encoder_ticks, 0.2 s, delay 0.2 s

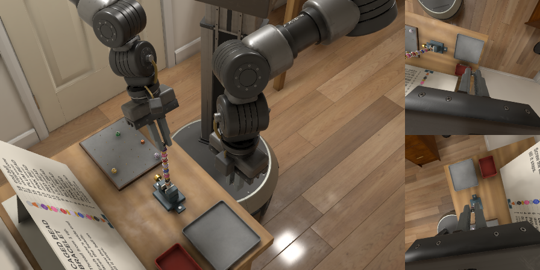R joints 100 1 -105 87 -54 0 -64, 555 87 239, 19 36 -92, 88 -47 0, 11. L joints 112 26 -122 79 -71 24 118, 610 281 277, 0 -1 -100, 40 92 -1, 11. Torso joints 829. Base. Camera 1091 430 1045, -57 -26 -78, -41 91 0
3184,2059,855,3038,1432,2053,1322,11,3322,2340,658,2949,1235,2317,3392,11,829,0,0,2048

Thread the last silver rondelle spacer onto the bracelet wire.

3181,2059,853,3037,1433,2050,1321,25,3322,2340,658,2948,1235,2317,3392,0,829,0,0,2048
